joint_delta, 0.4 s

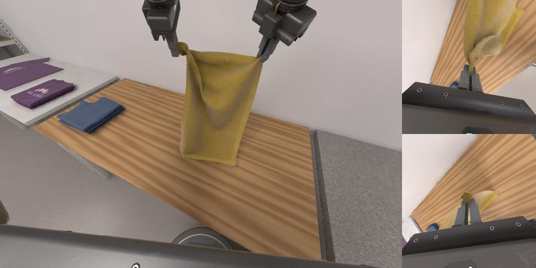R joints 146 13 -115 91 -72 30 33, 562 -132 605, 42 -1 -91, -66 -69 -30, 7. L joints 146 12 -115 90 -71 31 -105, 567 122 608, 42 -1 -91, -91 2 -42, 3. Torso joints 716. Base. Head 5 48. Camera 129 7 738, 67 6 -74, 9 -100 0

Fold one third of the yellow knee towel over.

R503499494503507502504501 L502500495505508499506497 T513 E501500
